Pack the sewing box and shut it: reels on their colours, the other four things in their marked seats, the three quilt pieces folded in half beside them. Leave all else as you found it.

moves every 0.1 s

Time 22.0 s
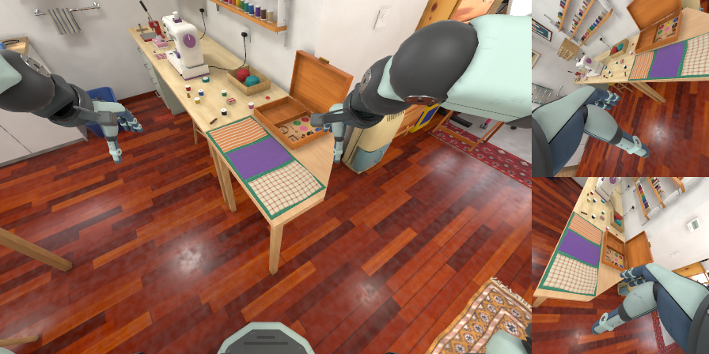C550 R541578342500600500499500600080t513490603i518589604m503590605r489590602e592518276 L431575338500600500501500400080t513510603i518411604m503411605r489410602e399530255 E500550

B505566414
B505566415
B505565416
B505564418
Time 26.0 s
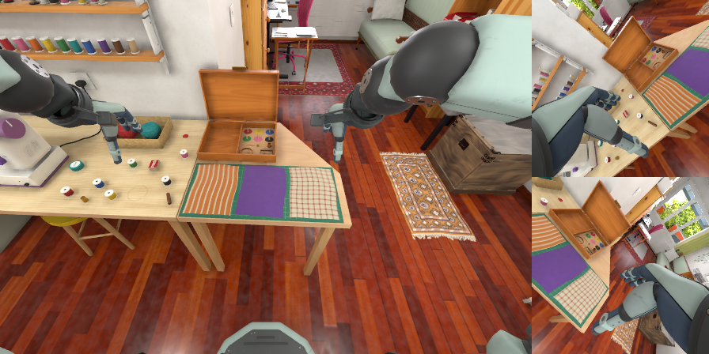C550 R541578342500600500499500600080t513490603i518589604m503590605r489590602e594518273 L431575338500600500501500400080t513510603i518411604m503411605r489410602e400530258 E500550

B500566501
B500565501
B500563500
B500561500
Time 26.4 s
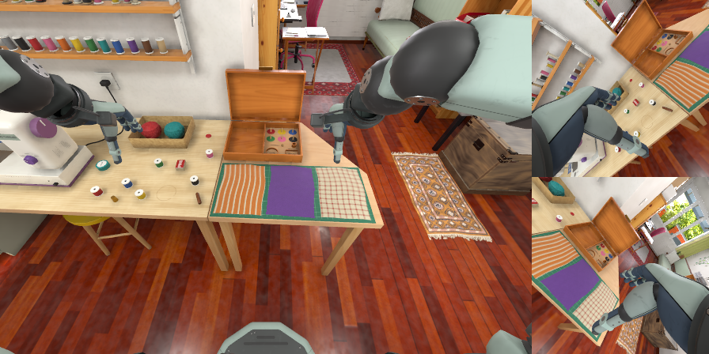C550 R541578342500600500499500600080t513490603i518589604m503590605r489590602e594518273 L431575338500600500501500400080t513510603i518411604m503411605r489410602e401530258 E500550

B500558501
B500554501
B500550500
B500546500
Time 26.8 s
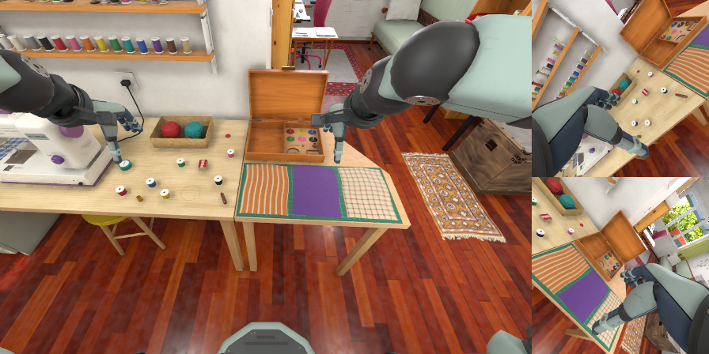C550 R541578342500600500499500600080t513490603i518589604m503590605r489590602e594518273 L431575338500600500501500400080t513510603i518411604m503411605r489410602e400530258 E500550

B500541500
B500536500
B500531500
B500525501
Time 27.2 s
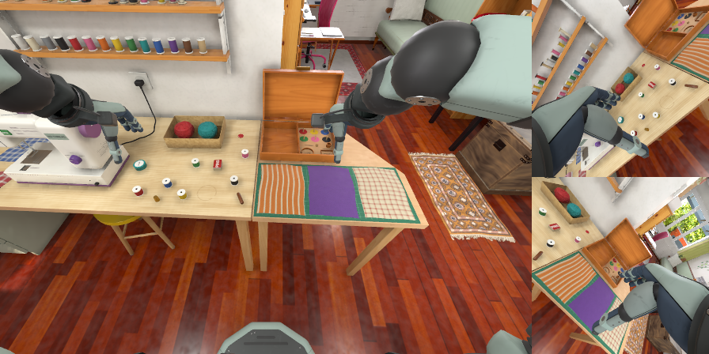C550 R541578342500600500499500600080t513490603i518589604m503590605r489590602e593518273 L431575338500600500501500400080t513510603i518411604m503411605r489410602e399530258 E500550

B500518501
B500512500
B500506500
hold
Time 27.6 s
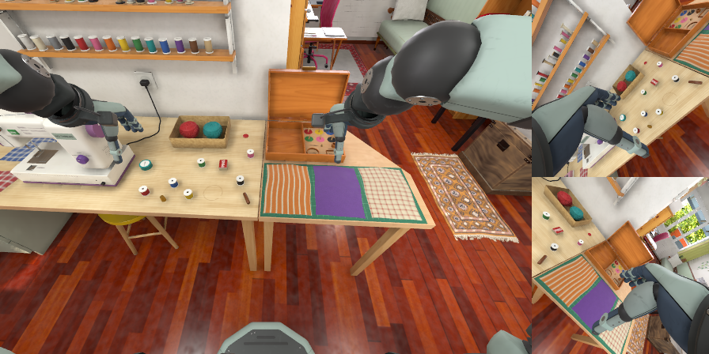C550 R541578342500600500499500600080t513490603i518589604m503590605r489590602e592518273 L431575338500600500501500400080t513510603i518411604m503411605r489410602e398530258 E500550

hold
E500503
E500518
E500538
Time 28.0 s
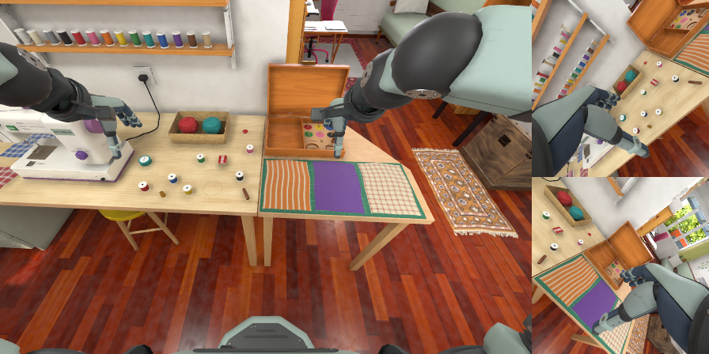C552 R541577342500600500499500600080t513490603i518589604m503590605r489590602e591517273 L431574338500600500501500400080t513510603i518411604m503411605r489410602e397530258 E500552

E500550
E500543
hold
hold
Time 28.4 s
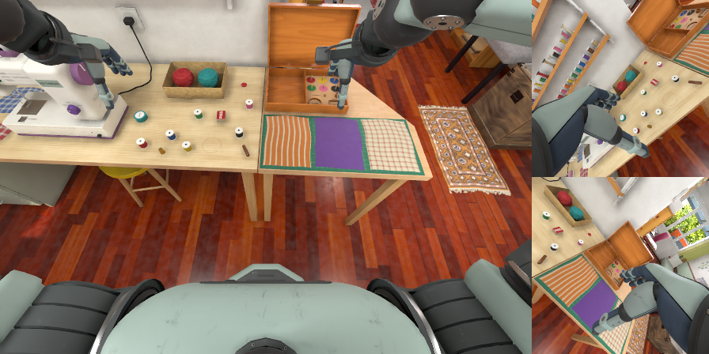C562 R541574345500600500499500600080t513490603i518589604m503590605r489590602e591514276 L431571341500600500501500400080t513510603i518411604m503411605r489410602e397527261 E500562

hold
hold
hold
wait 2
B503499499
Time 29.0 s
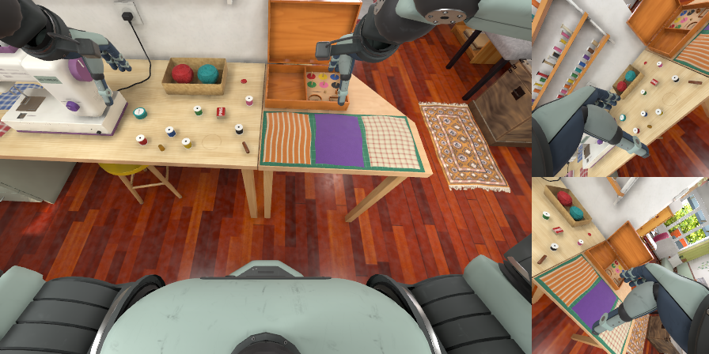C562 R541574345500600500499500600080t513490603i518589604m503590605r489590602e591514276 L431571341500600500501500400080t513510603i518411604m503411605r489410602e397527261 E500562

B509495497
B517490494
B525485491
B533480489
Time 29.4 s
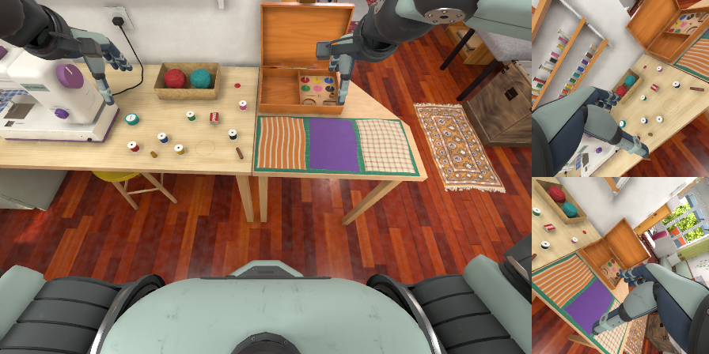C562 R542574345500600500499500600080t513490603i518589604m503590605r489590602e590515276 L432571342500600500501500400080t513510603i518411604m503411605r489410602e397527260 E500562

B540476487
B545473485
B549470483
B552468482
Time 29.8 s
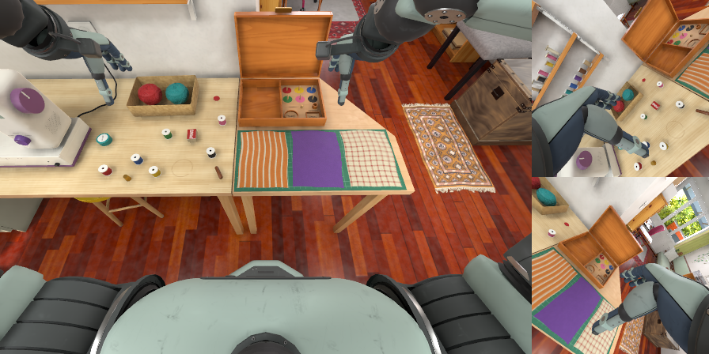C562 R541574345500600500499500600080t513490603i518589604m503590605r489590602e589515274 L431571342500600500501500400080t513510603i518411604m503411605r489410602e396527258 E500562

B554467481
B555467481
B555467481
B553468482
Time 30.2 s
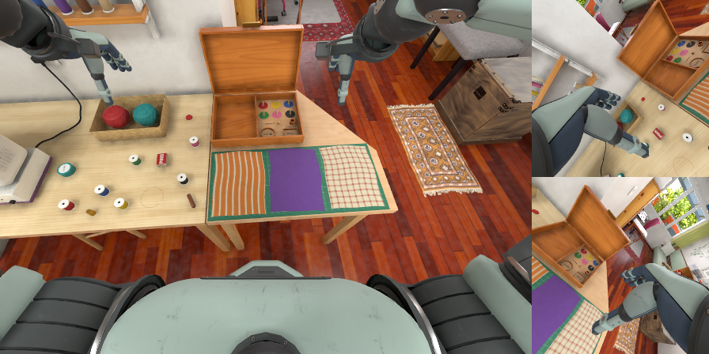C562 R541574345500600500499500600080t513490603i518589604m503590605r489590602e588514273 L431571341500600499501499400080t513510603i518411604m503411605r489410602e395527257 E500562

B549469483
B545472484
B540476486
B534480489
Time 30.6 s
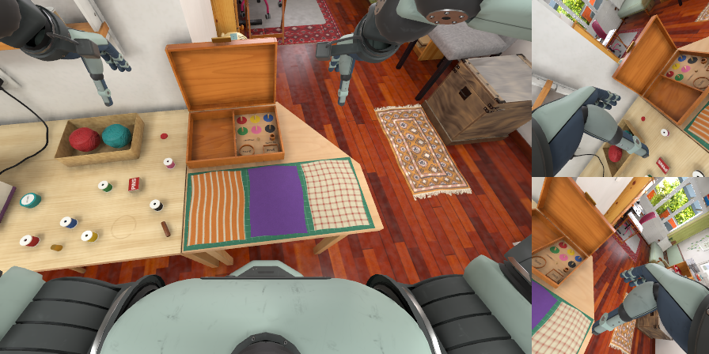C562 R541574344500600500499500600080t513490603i518589604m503590605r489590602e589514273 L431571341500600500501500400080t513510603i518411604m503411605r489410602e395527258 E500562

B526484491
B518489494
B510494497
hold
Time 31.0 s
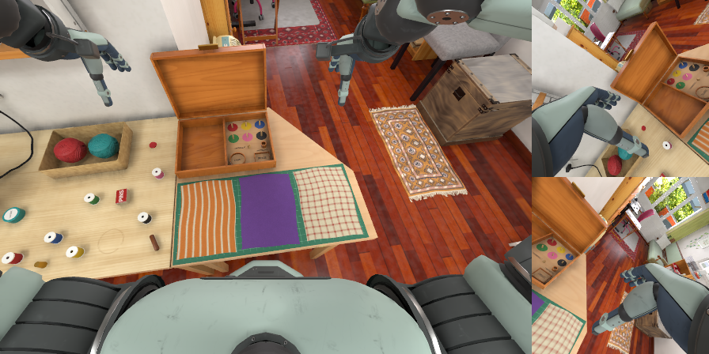C562 R541574344500600500499500600080t513490603i518589604m503590605r489590602e590514274 L431571340500600499501499400080t513510603i518411604m503411605r489410602e396527259 E500562

hold
hold
hold
hold
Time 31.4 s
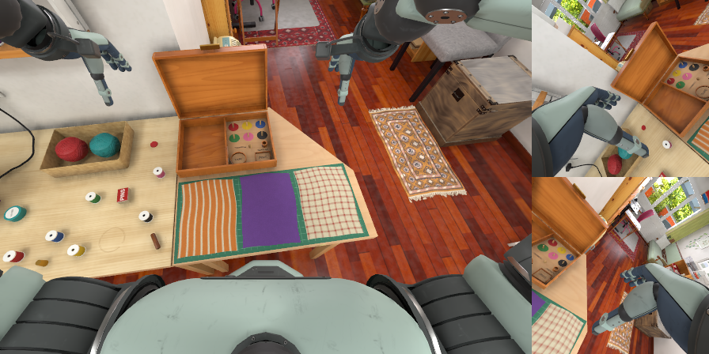C562 R541574345500600500499500600080t513490603i518589604m503590605r489590602e591514276 L431571341500600500501500400080t513510603i518411604m503411605r489410602e397527261 E500562

hold
hold
hold
R500499498 L500499498
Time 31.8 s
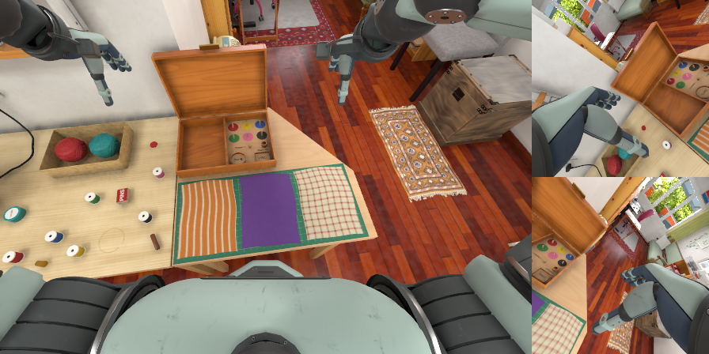C562 R541574345500600500499500600080t513490603i518589604m503590605r489590602e591514276 L431571341500600500501500400080t513510603i518411604m503411605r489410602e397527261 E500562

R501504499e499505502 L501504499e501504502
R501512500e499512502 L501512500e501512502
R501520499e499519502 L501519499e500519501
R500524499e500522502 L500524499e500522501
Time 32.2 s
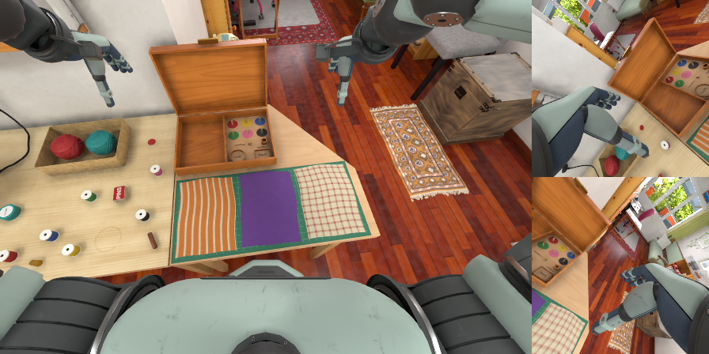C562 R541575345500600500499500600080t513490603i518589604m503590605r489590602e591513276 L431572341500600500501500400080t513510603i518411604m503411605r489410602e397526261 E500562

R500524499e500523502 L500524499e500522501
R501522499e500522501 L501521498e500522501
R501521498e500522501 L501520498e500521501
R501517498e499521500 L501518498e501520501
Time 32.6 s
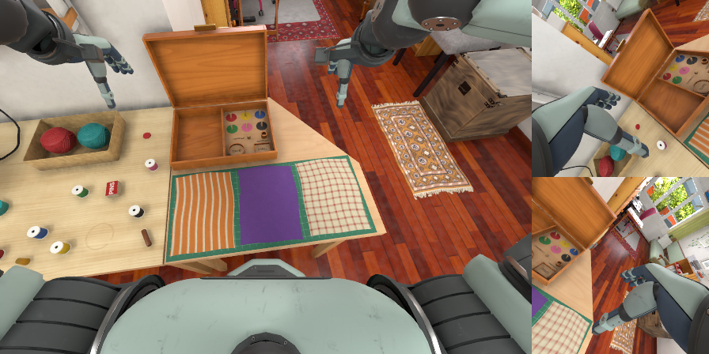C562 R541576345500600500499500600080t513490603i518589604m503590605r489590602e591514277 L431573341500600500501500400080t513510603i518411604m503411605r489410602e396526261 E500562

R501511499e498517499 L501511499e503515501
hold
hold
hold
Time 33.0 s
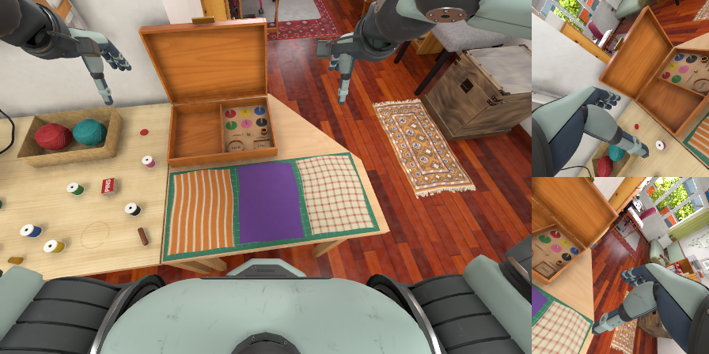C562 R541574345500600500499500600080t513490603i518589604m503590605r489590602e591514276 L431571341500600500501500400080t513510603i518411604m503411605r489410602e397527261 E500562

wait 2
L500500499
Lr500506501
Li501500500m501500500r500528499
Li502500500r501552479
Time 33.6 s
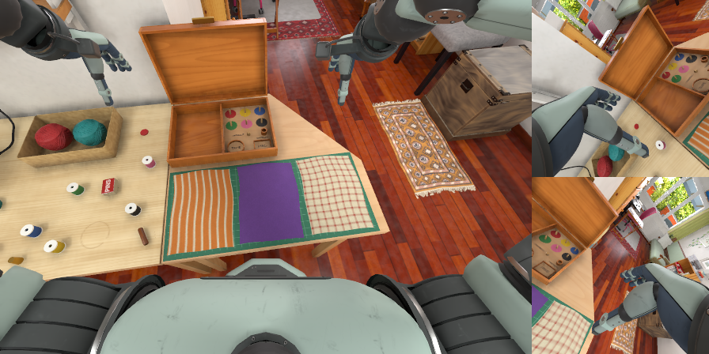C562 R541574345500600500499500600080t513490603i518589604m503590605r489590602e591514276 L431571341500600500501500400080t513510603i518411604m504411605r489420603e397527261 E500562

Lm502500500r502547457
Lr500526459
Lr500504476
Lr501501493
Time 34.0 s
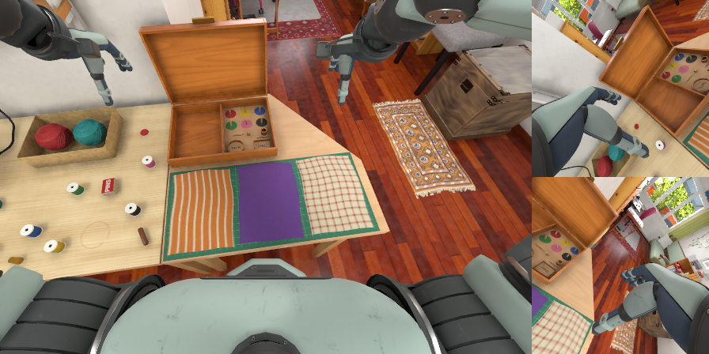C562 R541574345500600500499500600080t513490603i518589604m503590605r489590602e591514276 L431571341500600500501500400080t513511603i520411604m505411605r491466560e397527261 E500562

Lr501500496
L498503499500499500500t500497501i500506501m500503500
L493510501500497500500t500494501i500509501m500507500
L485519503500495500500t500491501i500511501m500509500
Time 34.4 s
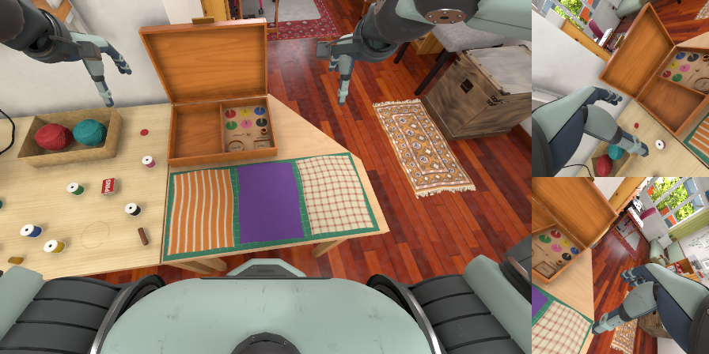C562 R541574345500600500499500600080t513490603i518589604m503590605r489590602e590514276 L430573342500600500503500400080t513508604i520417605m505414605r492466556e396528261 E500562

L478528504500493500500t500489500i500510500m500510500
L473534505500491500500t500489500i500504500m500511500
L471537505501490500500t500495500i500504500m500505500
L469537505501489500500t500496500i500504500m500505500
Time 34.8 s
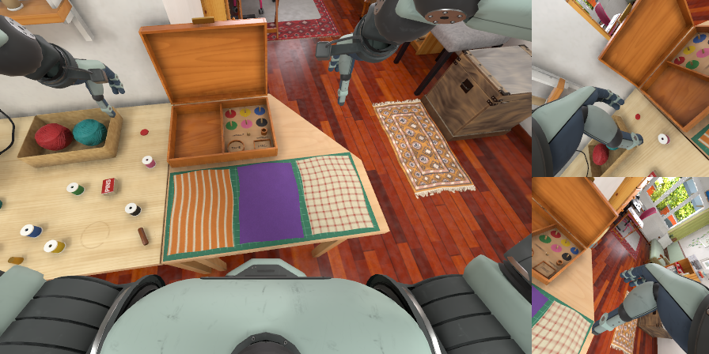C562 R541574345500600500499500600080t513490603i518589604m503590605r489590602e591514276 L418587344500600500516500401057t513496604i520425606m505426605r492466556e392535262 E500562

L467536503500489501500t500495500i500502500m500502500
L465533500500490501500t501481499i500507500m500508499r500500498
L463531496501490500500t500498500i500501500m500502500r500500499
L460527493501489500500
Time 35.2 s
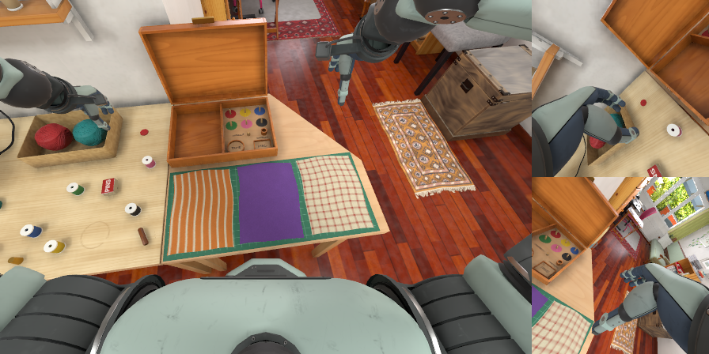C562 R541574345500600500499500600080t513490603i518589604m503590605r489590602e591514276 L403602345500600500531500405041t513484604i520431606m505431605r492466555e386544260 E500562

L458523489500488501500r500500501
L458519485500487501500
L457515482500487500500
L457512480500488500500
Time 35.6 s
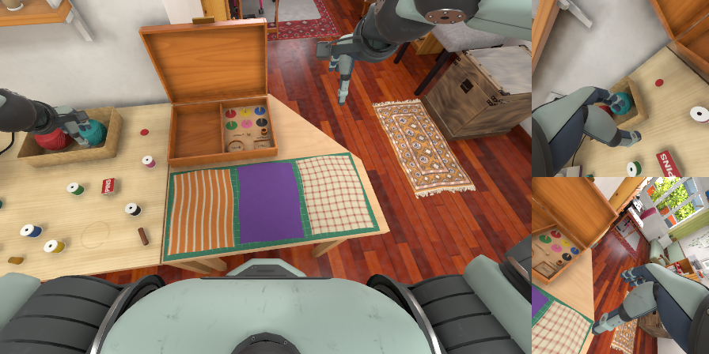C562 R541574345500600500499500600080t513490603i518589604m503590605r489590602e591514276 L387611340500600500546500411049t513492604i520429606m505429605r492466555e382554253 E500562

L457510478500489501500
L457509477500489501500
L457508477500489501500
L458508475500489501500e497531486
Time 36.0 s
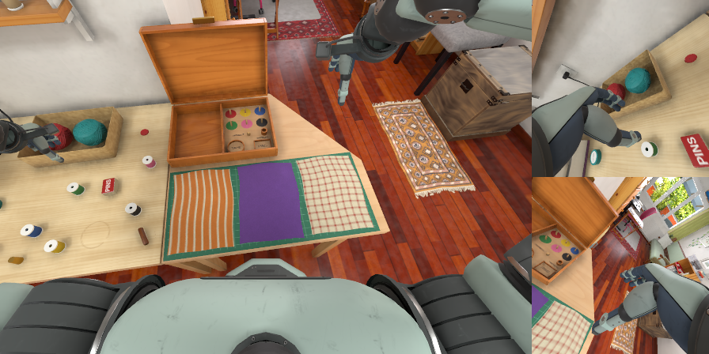C562 R541574345500600500499500600080t513490603i518589604m503590605r489590602e591514276 L365616330500600500562500422050t513492604i520429605m505429605r492466556e379569245 E500562

L460508472500488501500e499524484
L461508469500488501500e500518482
L463507467500490500500e501517481
L466507465500491500500e502516480
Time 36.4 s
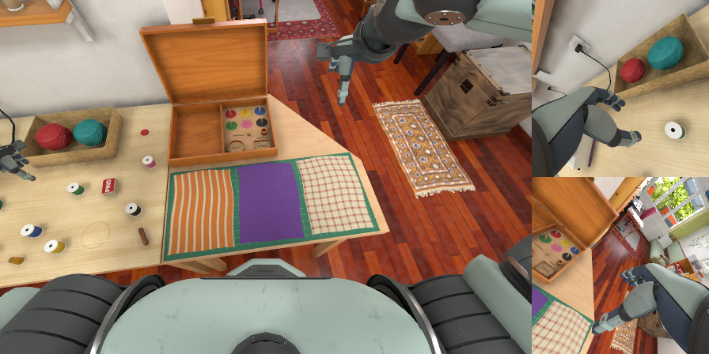C562 R541575345500600500499500600080t513490603i518589604m503590605r489590602e591515276 L348621316501600500574499433050t513492604i520429605m505429605r492466556e379579237 E500562

L469506463500492501500e503513477
L472506460500493501500e503506474
L474506458500493501500e504503472
L476506456500493500500e505501472
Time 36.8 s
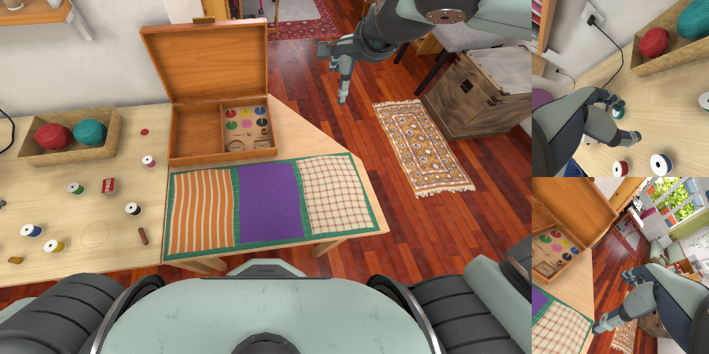C562 R541574345500600500499500600080t513490603i518589604m503590605r489590602e591514276 L335624299500600500581500442050t513492604i520429605m505429605r492466556e381583226 E500562

L476505456500493500500e506502474
L477505456500493501500
L477505456500493501500
L480508459500494500500
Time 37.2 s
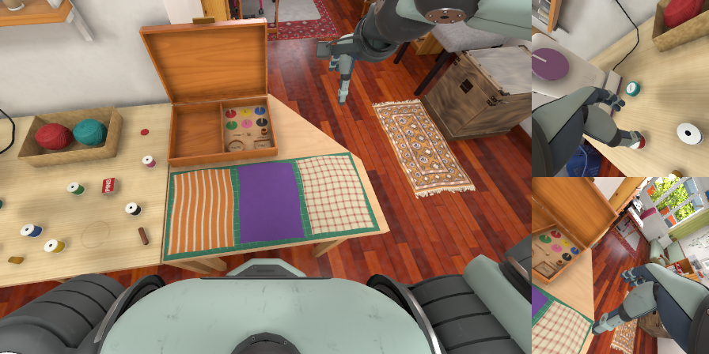C562 R541574345500600500499500600080t513490603i518589604m503590605r489590602e591514276 L325626281500600500587500451050t513492604i520429605m505429605r492466556e384585216 E500562

L484513468500495500500
L490517479
L496518490
L500514497500499500500
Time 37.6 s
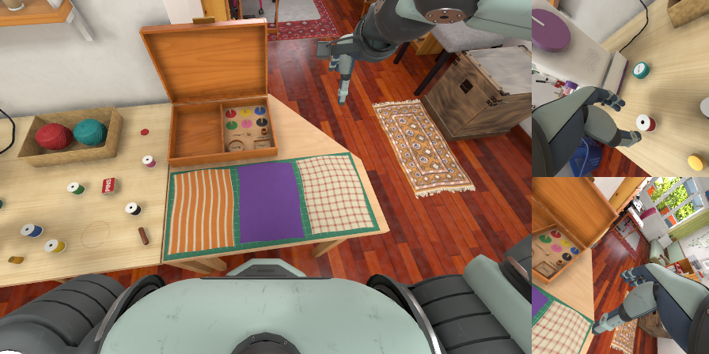C562 R541574345500600500499500600080t513490603i518589604m503590605r489590602e591515277 L320633271500600500589500455050t513492604i520429605m505429605r492466556e386588211 E500562

L501507499
hold
hold
hold
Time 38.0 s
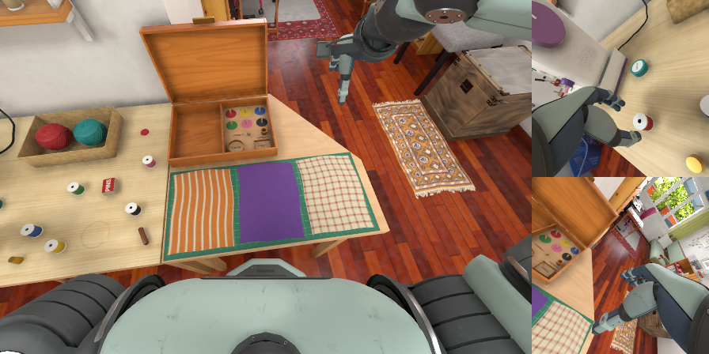C562 R541574345500600500499500600080t513490603i518589604m503590605r489590602e591515277 L320635271500600500590500455050t513492604i520429605m505429605r492466556e387588211 E500562

L502503500
L502508501
L502512501
L502516501
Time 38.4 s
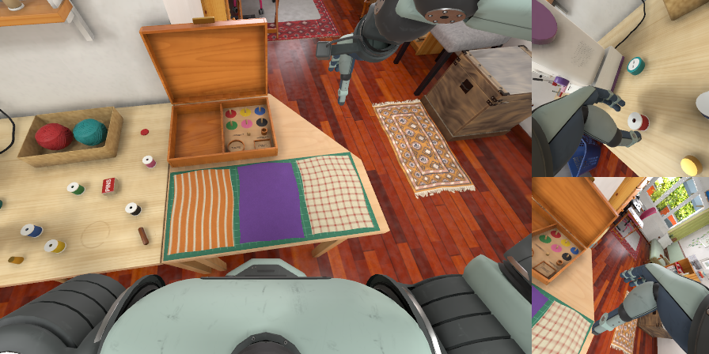C562 R541574345500600500499500600080t513490603i518589604m503590605r489590602e591515276 L320639271500600500590500455050t513492604i520429605m505429605r492466556e387589211 E500562

L502516500500501501500
L502514500
L503511500
L502508500e502507501
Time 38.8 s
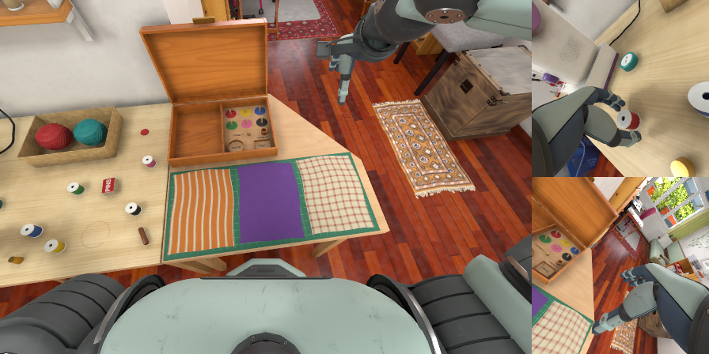C562 R541574345500600500499500600080t513490603i518589604m503590605r489590602e591515276 L321646272500600500589500455050t513492604i520429605m505429605r492466556e388591210 E500562

Le501505501
L501500499
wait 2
Lt500498500i500501500m500502500
Lt500494500i500505500m500505500
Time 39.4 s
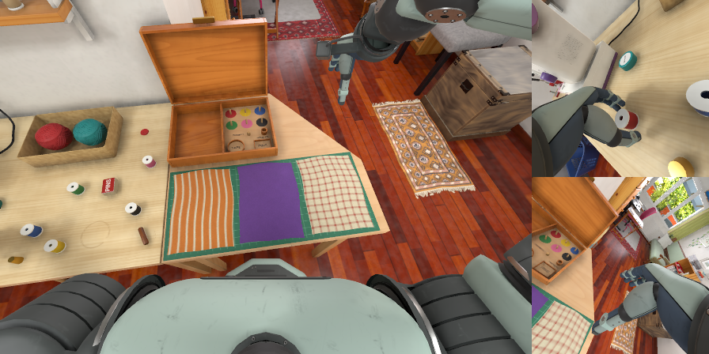C562 R541574345500600500499500600080t513490603i518589604m503590605r489590602e591514276 L321647272500600500589500455048t513491604i520430606m505430605r492466556e388592210 E500562

Lm500505500
Lt500495500i500504500m500505500
Lt500496500i500505500m500505500
Lt500496500i500505500m500505500
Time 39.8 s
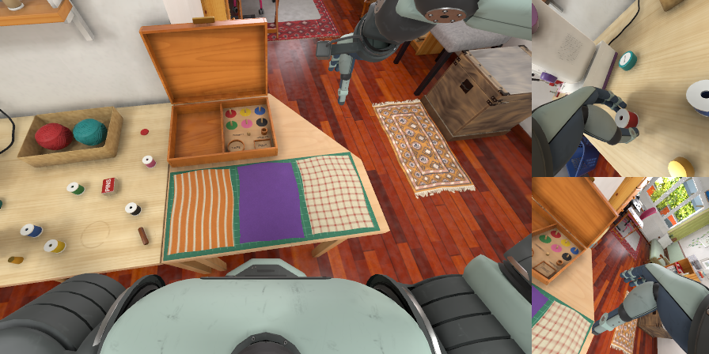C562 R541574345500600500499500600080t513490603i518589604m503590605r489590602e591514276 L321647272500600500589500455036t513485605i520436606m505437605r492466556e388592210 E500562

Lt500496500i500505500m500505500
Lt500496500i500506500m500505500
Lt500496500i500506500m500505500
Lt500496500i500506500m500505500
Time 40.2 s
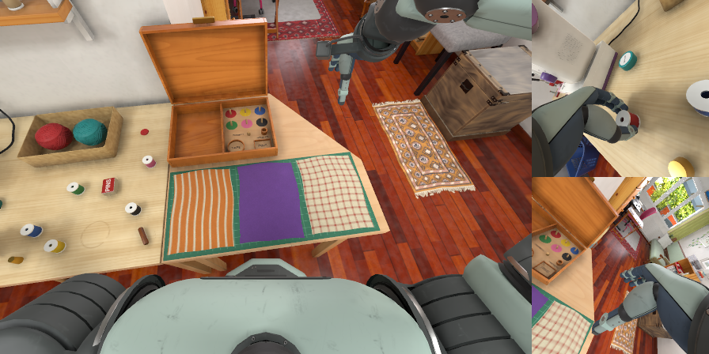C562 R541574345500600500499500600080t513490603i518589604m503590605r489590602e591514276 L321647272500600500589500455026t513481605i520443606m505442606r492466556e388592210 E500562

Lt499501500i500506500m500500499
Li500506500
Lt500496499i500502499m500503499
Lt501490498i500503498m500505499r500500499
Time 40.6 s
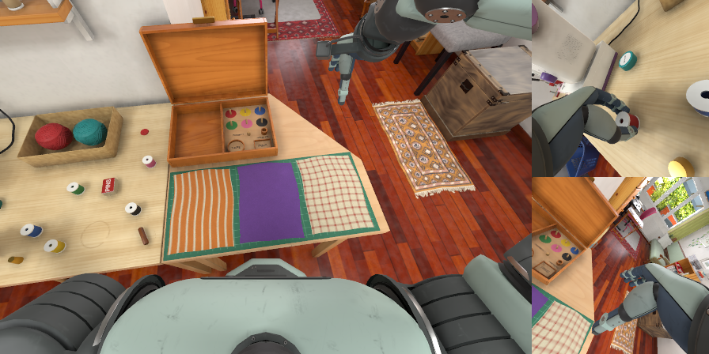C562 R541574345500600500499500600080t513490603i518589604m503590605r489590602e591514276 L321647272500600500589500455024t513482605i520448605m505443605r492466556e388592210 E500562

Lt501489498m500505499r500500497
Lt500490498i499503499m500505499
Lt500490498i499504499m500506498
Lr500500498
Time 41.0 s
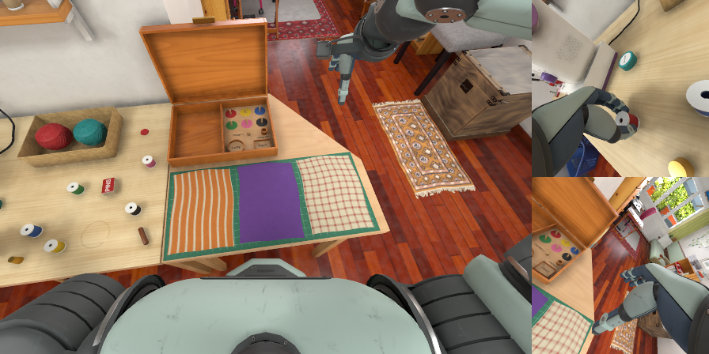C562 R541574345500600500499500600080t513490603i518589604m503590605r489590602e591514276 L321647272500600500589500455021t513480604i520448605m506443605r492466553e388592210 E500562

Lt500490498m499507498r500500498
L501497499t500489498r500500498
L501490499r500500498
L501480500m500507498r500500498
